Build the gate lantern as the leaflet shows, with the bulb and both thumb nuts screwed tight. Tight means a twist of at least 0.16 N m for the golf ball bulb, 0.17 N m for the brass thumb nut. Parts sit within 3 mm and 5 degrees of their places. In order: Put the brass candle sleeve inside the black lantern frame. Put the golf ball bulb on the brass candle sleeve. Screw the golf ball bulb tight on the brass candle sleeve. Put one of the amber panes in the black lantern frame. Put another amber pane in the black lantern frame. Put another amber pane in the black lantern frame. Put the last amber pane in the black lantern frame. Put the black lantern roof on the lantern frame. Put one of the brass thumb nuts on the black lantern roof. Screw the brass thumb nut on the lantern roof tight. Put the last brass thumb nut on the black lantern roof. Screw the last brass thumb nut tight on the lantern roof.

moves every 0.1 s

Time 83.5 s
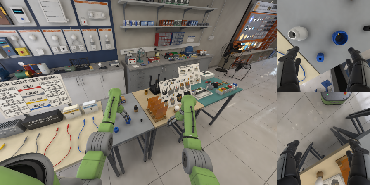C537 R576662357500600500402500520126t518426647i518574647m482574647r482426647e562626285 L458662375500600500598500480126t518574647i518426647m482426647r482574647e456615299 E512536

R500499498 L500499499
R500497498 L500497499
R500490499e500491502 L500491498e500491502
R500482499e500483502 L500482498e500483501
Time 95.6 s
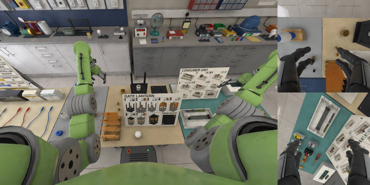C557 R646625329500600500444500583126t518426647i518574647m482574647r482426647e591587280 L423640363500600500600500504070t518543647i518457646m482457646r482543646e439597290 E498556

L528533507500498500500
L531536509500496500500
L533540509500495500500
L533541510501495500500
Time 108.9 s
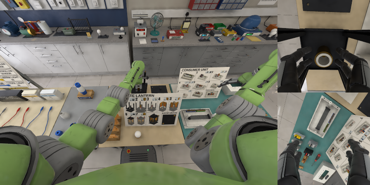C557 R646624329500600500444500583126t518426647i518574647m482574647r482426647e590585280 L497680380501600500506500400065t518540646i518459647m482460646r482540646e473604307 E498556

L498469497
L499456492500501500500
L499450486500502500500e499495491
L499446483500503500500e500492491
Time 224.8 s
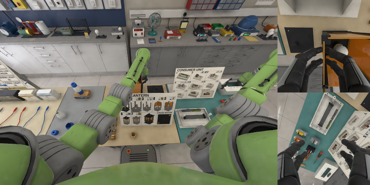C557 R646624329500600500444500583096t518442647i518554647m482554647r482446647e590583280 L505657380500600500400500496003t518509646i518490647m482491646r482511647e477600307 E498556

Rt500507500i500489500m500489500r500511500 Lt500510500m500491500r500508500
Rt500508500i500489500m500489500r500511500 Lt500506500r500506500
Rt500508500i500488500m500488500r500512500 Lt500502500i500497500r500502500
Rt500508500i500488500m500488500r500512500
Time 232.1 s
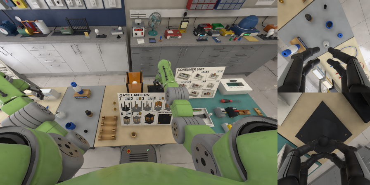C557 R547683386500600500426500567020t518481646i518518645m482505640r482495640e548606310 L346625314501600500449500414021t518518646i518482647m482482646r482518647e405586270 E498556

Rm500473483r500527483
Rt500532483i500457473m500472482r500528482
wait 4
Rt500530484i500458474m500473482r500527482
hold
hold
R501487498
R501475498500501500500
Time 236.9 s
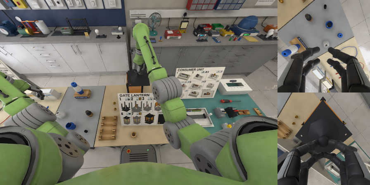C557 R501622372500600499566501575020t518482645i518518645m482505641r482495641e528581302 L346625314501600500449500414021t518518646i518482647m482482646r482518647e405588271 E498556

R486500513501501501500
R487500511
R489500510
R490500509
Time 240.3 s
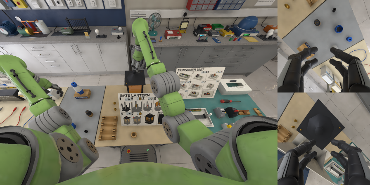C557 R503618377500600501568500573039t518473647i518528646m482527646r482472646e527579307 L366633325498600501444500417033t518524646i518476647m482475646r482525647e417594271 E498556

R558494488499504500500e528505489 L553514524501505500500e513506503
R561499488499505500500 L553514523501505500500
R561504489499506500500 L554514520502506501500
R561507489499507500500 L555515517502506501500
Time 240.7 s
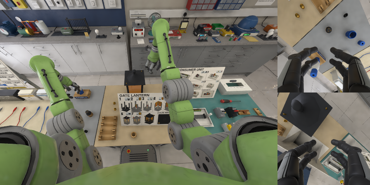C557 R527618373499600501573500568039t518473647i518528646m482527646r482472646e538582301 L387640335497600503438501421033t518524646i518476647m482475646r482525647e428599271 E498556

R562509489499507499500 L555516515502506501500
R562511490499507499500 L554519514501506501500
R560512490500507499500 L553523513501506501500
R559513490500507500500 L551527512501505501500
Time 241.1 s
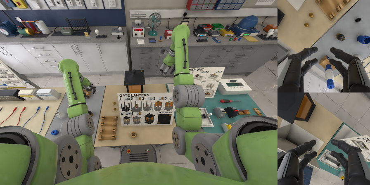C557 R552623369499600501580500560039t518473647i518528646m482527646r482472646e549585296 L409649341495600505432500427033t518524646i518476647m482475646r482525647e438605269 E498556

R558514489500508500500 L548532510502505500500
R559513488500508499500 L545536510502506500500
R558511485500508499500 L542540510502506501500
R557509483500508499500 L538543510501505501500
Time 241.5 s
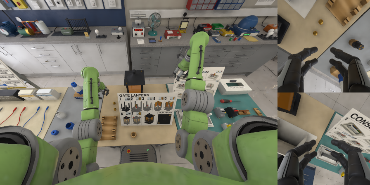C557 R576628365499600501586501550039t518473647i518528646m482527646r482472646e559590293 L427664347494600507426500432033t518524646i518476647m482475646r482525647e444613267 E498556

R557506480500508499500 L533547509501504501500
R557503478500508499500 L528549509502504500500
R556500476500507500500 L521547507502503500500
R554497474499507500500 L512540504501502500500
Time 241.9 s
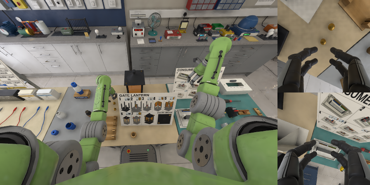C557 R600630356499600501591501541039t518473647i518528646m482527646r482472646e569591289 L438684350494599508423500436033t518524646i518476647m482475646r482525647e448621268 E498556

R553494471500507499500 L505526501501502500500
R552492469500507499500e522500492 L501512500
R551491468500507499500e524500493
R551490468500506499500
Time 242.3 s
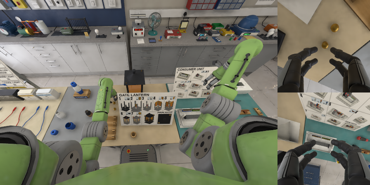C557 R622626344499600501595501531039t518473647i518528646m482527646r482472646e578589285 L439688351494599508422500437033t518524646i518476647m482475646r482525647e448623268 E498556

R550491468500505499500
R550493467500505499500
R545496470499504499500
R537498476500503499500
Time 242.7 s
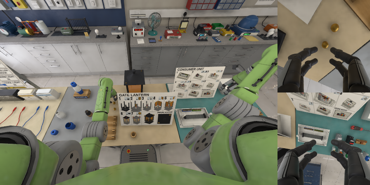C557 R642624332499600500597501525039t518473647i518528646m482528646r482472646e588586282 L439688351494599509422500437033t518524646i518476647m482475646r482525647e448623268 E498556

R524500484500502499500
R510499492
hold
hold
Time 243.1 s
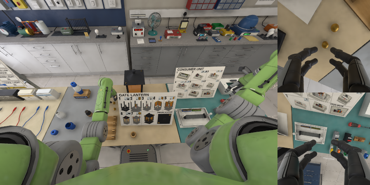C557 R647624330500600500597500524039t518473647i518528646m482528646r482472646e592586281 L439688351494599508422500437033t518524646i518476647m482475646r482525647e448623268 E498556

R498499499500500500500
hold
hold
hold
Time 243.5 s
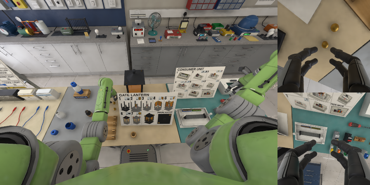C557 R647624330499600500597500524039t518473647i518528646m482528646r482472646e592586281 L439688351494599508422500437033t518524646i518476647m482475646r482525647e448623268 E498556

hold
R496498499 L497500499
hold
hold
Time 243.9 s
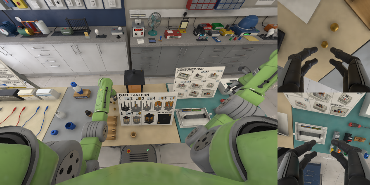C557 R646624330500600500597500524039t518473647i518528646m482528646r482472646e592586281 L438688351494599508422500437033t518524646i518476647m482475646r482525647e448623268 E498556

hold
hold
L497506499
L495513499500499501500
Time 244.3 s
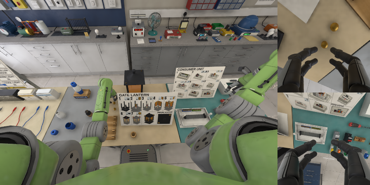C557 R646624330500600500597500524039t518473647i518528646m482528646r482472646e591586281 L438690351493599508422500437033t518524646i518476647m482475646r482525647e448623269 E498556

R498499499 L496516499
L498516499
L498515499
L499513499
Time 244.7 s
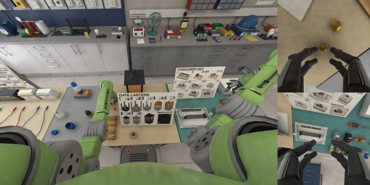C557 R646624330500600500597500524039t518473647i518528646m482528646r482472646e592586281 L437696351493599508423499436033t518524646i518476647m482475646r482525647e448625269 E498556

L499508499
hold
hold
hold
L500500498t500495500i500506500m500505500r500494500
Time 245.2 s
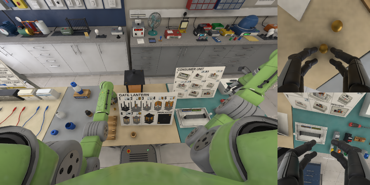C557 R646624330500600500597500524039t518473647i518528646m482528646r482472646e591586281 L437698351493599508423500436033t518524646i518476647m482475646r482525647e447626269 E498556

L501500498t500489500m500511500r500489500
hold
Lt500495500i500506500m500505500r500494500
Lt500499500i500503499r500498499
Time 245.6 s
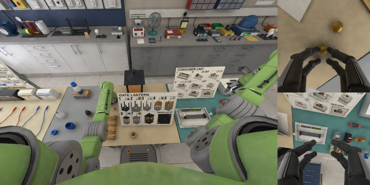C557 R646624330500600500597500524039t518473647i518528646m482528646r482472646e592586281 L438698351493599508423500436020t518516647i518480647m482485646r482515647e448626269 E498556

Lt500491496i500517494m500512495r500487494
Lt500482491i500528486m500524488r500476487
Lt500480490i500530485m500525487r500475487
L499497499t500481491i500527487m500516492r500484492
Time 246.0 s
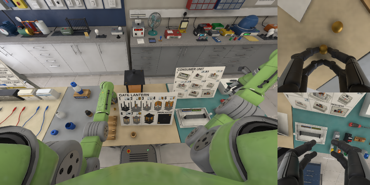C557 R646624330500600500597500524039t518473647i518528646m482528646r482472646e591586281 L438698351493599508423500436016t518515646i518483646m482494642r482504642e448626269 E498556

L499485500500497499500t500482492i500526488m500515493r500486493
L499471501500493499500m500514493
L498460506500483498500t500483493i500525489m500514493r500487494
L499454511500473498500m500513493
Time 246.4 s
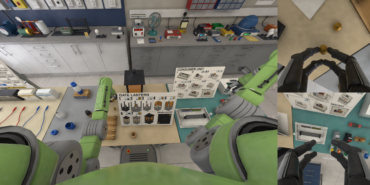C557 R646624330500600500597500524039t518473647i518528646m482528646r482472646e592586281 L437686353493599507435501424016t518515646i518483646m482494643r482505642e447622270 E498556

L503448513499462497500t500484493i500524490m500513494r500488494
L508446510498454497500i500523490m500512494r500489494
L514447505498450497500t500485494i500522491m500511495r500489495
L519450500498449498500m500510495r500490495e506469514
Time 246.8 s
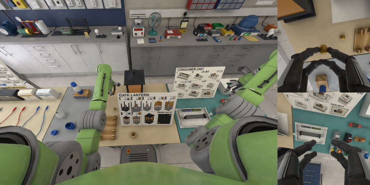C557 R646624330500600500597500524039t518473647i518528646m482528646r482472646e592586281 L441667356494600502485501401017t518515646i518483646m482494643r482505642e448609277 E498556

L524453496498449498500t500486494i500521491r500491496e507478512
L527455495498449499500i500520492m500509496
L531457495498448500500r500492496e511478513
L535458496497449501500t500487494e513481515
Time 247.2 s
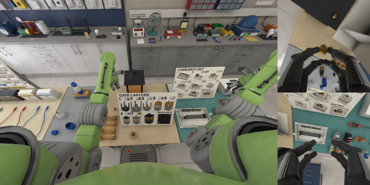C557 R646624330500600500597500524039t518473647i518528646m482528646r482472646e591586281 L454646355495600496562499422017t518515646i518482646m482493643r482505643e452599281 E498556

L540462498497454502500t500487495i500519493r500492497
L542466501497460502500m500508497e517473516
L536479503498470501500e515485517
L526491506499481501500
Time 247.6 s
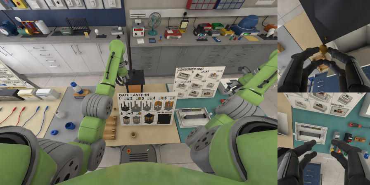C557 R646624330500600500597500524039t518473647i518528646m482528646r482472646e591586281 L469635356496599490592500462017t518515646i518482647m482493644r482505643e458591287 E498556

L514498503500490500500t500488495i500518493m500507496r500494497
Lt500489496i500517494m500506497
L499499498i500516494m500505497r500496498
Lt500490496m500505498
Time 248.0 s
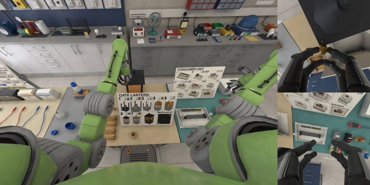C557 R646624330500600500597500524039t518473647i518528646m482528646r482472646e591586281 L472635357497599490594500467017t518515647i518482647m482493644r482505643e459589288 E498556

Li500515494
hold
hold
L500504505
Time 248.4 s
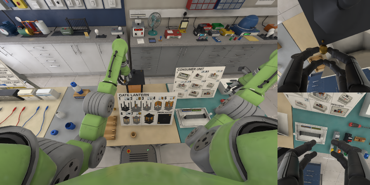C557 R646624330500600500597500524039t518473647i518528646m482528646r482472646e591586281 L472635357497599490594500467017t518515647i518482647m482493644r482505643e459589288 E498556

L501507510
L500508507
L499507502
L499505499
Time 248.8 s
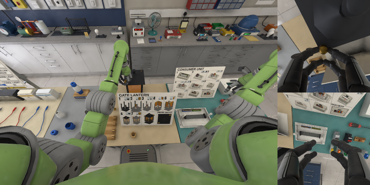C557 R646624330500600500597500524039t518473647i518528646m482528646r482472646e591586280 L472639360497599490594500467017t518515647i518482647m482493644r482505643e460591291 E498556

L499503498
L499503498
L499504498
L499505499
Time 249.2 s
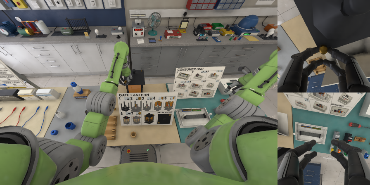C557 R646624330500600500597500524039t518473647i518528646m482528646r482472646e591586281 L472641360497599490594500467017t518515647i518482647m482493644r482505643e460593291 E498556

L499505499
L499504498
L499501499
hold
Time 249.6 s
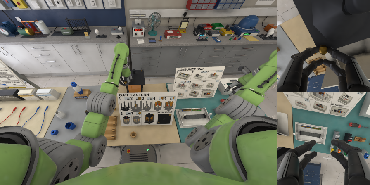C557 R646624330500600500597500524039t518473647i518528646m482528646r482472646e591586281 L472642360497599490594500467017t518515646i518482647m482493644r482505643e460594291 E498556

hold
L496501500500524500500
L493500502500549500500
L493500504500561500500e502509501
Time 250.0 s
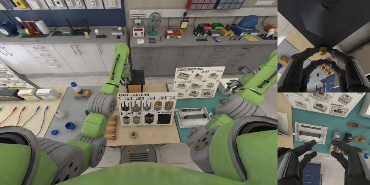C557 R646624330500600500597500524039t518473647i518528646m482528646r482472646e591586281 L471642361493600493572500430017t518515646i518482647m482493644r482505643e460596291 E498556

L494501505500561500500e502505500
L496501506500561500500t500489495i500516494m500506497r500495497e501503498
L497500506500562500500
L499500506500562500500e501510499
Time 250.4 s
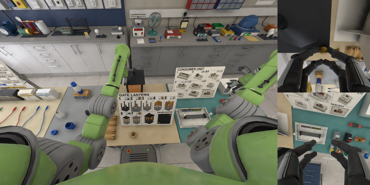C557 R646624330500600500597500524039t518473647i518528646m482528646r482472646e591586281 L469641364490600500492500400017t518515646i518482647m482493643r482505643e460598290 E498556

L501501506500562500500t500487495i500519493m500508496r500492497
L503500506500561500500t500486494i500521492m500510495r500490496
L504500505500561500500t500485494i500522491m500511495r500490495
L505500503500561500500
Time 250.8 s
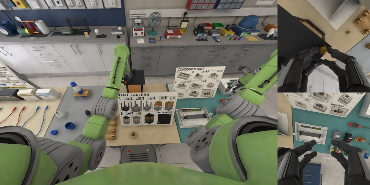C557 R646624330500600500597500524039t518473647i518528646m482528646r482472646e592586281 L470641367493600507425500433017t518515646i518482646m482493643r482505643e460603290 E498556

L506501502500561500500t500486494i500521492m500510495
L507500500500561500500
L507500498500562500500t500487495i500520493m500509496r500492497e499504502
L506500497500562500500e498500501
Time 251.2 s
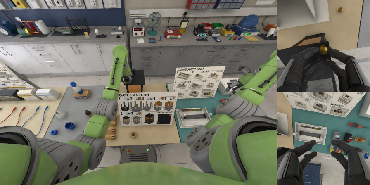C557 R646624329500600500597500524039t518473647i518528646m482528646r482472646e591586280 L474642368502600510403499526017t518515646i518482647m482493643r482505643e460608291 E498556

L506500495500561499500e498498502
L505500493500561499500i500519493m500508496r500493496e498498504
L504500492500561500500t500488495i500517493m500507497r500494497
L502500492500561500500i500516494m500506497r500495497
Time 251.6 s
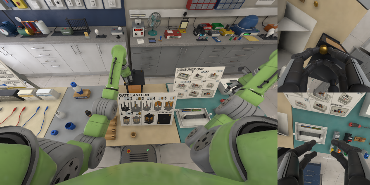C557 R646625329500600500597500524039t518473647i518528646m482528646r482472646e591586281 L477642366508600505448500585017t518515647i518483647m482493643r482505643e459607291 E498556

L501500491500561500500t500489496m500505498r500495498
L499500491500561500500i500515495r500496498
L497500491500561500500
L495500491500561499500
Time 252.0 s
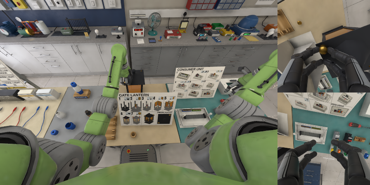C557 R646625330500600500597500524039t518473647i518528646m482528646r482472646e591586281 L477642363509600496543500590017t518515647i518482647m482493644r482505643e459607293 E498556

L494500492500557499500
L495500495500536500500t501490496i499515495m500504498r500496498
L497500497500514500500i499514495
Lr500497499e500483498
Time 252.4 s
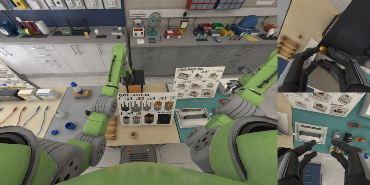C557 R646625330500600500597500524039t518473647i518528646m482528646r482472646e591586281 L476642361507599492577499564017t519515647i518482647m482493644r482505643e459603293 E498556

L498500499500500500500
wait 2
L498500499500499500500t500493497i500511496m500503499r500497499
L498500499500498500500t500497499i500504499m500501500r500499500
Re501501501 Lt500501500i500499500m500499500r500501500e500496501
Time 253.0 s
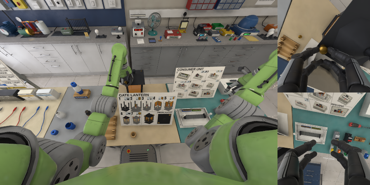C557 R646625330500600500597500524039t518473647i518528646m482528646r482472646e591586281 L476642361507599492577500564018t519516647i518482647m482493644r482506644e459603293 E498556

L499500500500494500500t500501500m500499500r500501500
L501496502500475500500t500502500i500498500m500498500r500502500
L502492504500454500500t500502500i500498500m500497500r500503500
L501490505500444500500t500505500i500494500m500492501r500509501
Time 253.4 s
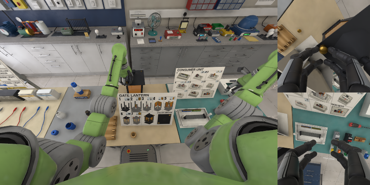C557 R646625330500600500597500524039t518473647i518528646m482528646r482472646e591587281 L477642362509599495551500586023t519518647i518479647m482491644r482508644e459601292 E498556

L501492505500442500500t500507500i500493500m500488502r500514502
L499495505500441500500t500505499i500495499m500488502r500513502
L498498506501441500500t500502500i500499500r500510502
L496499506501442500500m500495501
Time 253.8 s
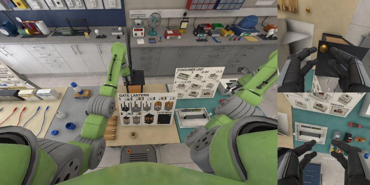C557 R646625330500600500597500524039t518473647i518528646m482528646r482472646e591587281 L477640365509600503469500595035t519524646i518474647m482479646r482521646e458598290 E498556

L495499505500442500500i500502500
L493499503500442500500
L493500502500442500500m500499500r500501500
L492500501501441500500e502498500
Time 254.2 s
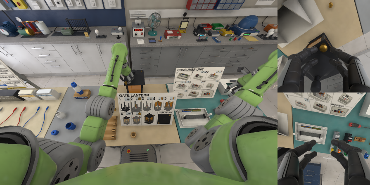C557 R646625330500600500597500524039t518473647i518528646m482528646r482472646e591587281 L475640368504600509409500541033t519524647i518475647m482476646r482524646e459595288 E498556

L492499500501441500500e502500501
L492499498500442500500e502499502
L492499496500442500500e503498504
L492500495500442500500e503499504
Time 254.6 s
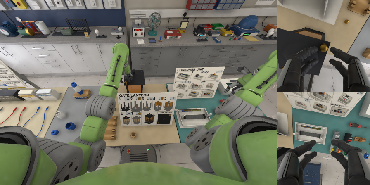C557 R646625330500600500597500524039t518473647i518528646m482528646r482472646e591587281 L472639368497599509405500469033t519524647i518476647m482476646r482524646e459595288 E498556

L493500494500441500500e503499505
L494499493500441500500e502498506
L495499492500441501500e502498506
Re501501501 L497499491500441501500e502495505
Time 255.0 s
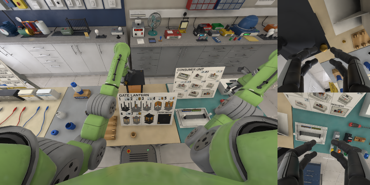C557 R646625330500600500597500524039t518473647i518528646m482528646r482472646e591587281 L469639365490599503469499405033t519524647i518476647m482476646r482524646e460594289 E498556

L499500491500441500500e501496506
Re501502501 L500500491501441500500e500496505
Re501502502 L501500491500441500500e500496505
L503501492500441500500e500498506
